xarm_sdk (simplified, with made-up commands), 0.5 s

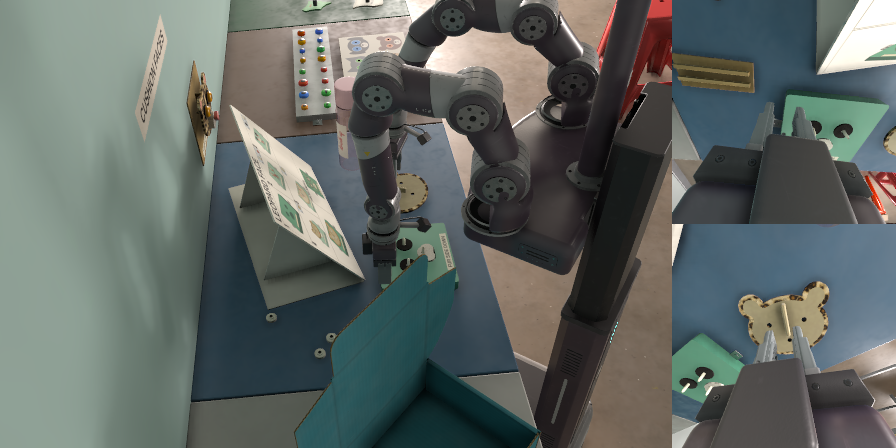R 436 -55 82, -1 0 -100, 23 -97 0, 26. L 267 272 89, 1 -1 -100, 56 -83 1, 29. Base. Camera -262 1121 1229, 44 -57 -70, -83 -56 -6
right.set_servo_cartesian([436.0, -54.8, 82.0, -179.8, 0.3, 13.1])
right.set_gripper_position(232)
left.set_servo_cartesian([267.3, 272.1, 89.0, 179.2, 0.1, 33.7])
left.set_gripper_position(262)
base.move(0.0, 0.0, 0.0)

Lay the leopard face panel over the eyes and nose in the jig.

right.set_servo_cartesian([435.9, -55.1, 81.9, -179.9, 0.4, 13.2])
left.set_servo_cartesian([291.3, 399.3, 87.1, 179.9, 0.2, 31.3])
base.move(-0.1, 0.1, 0.0)
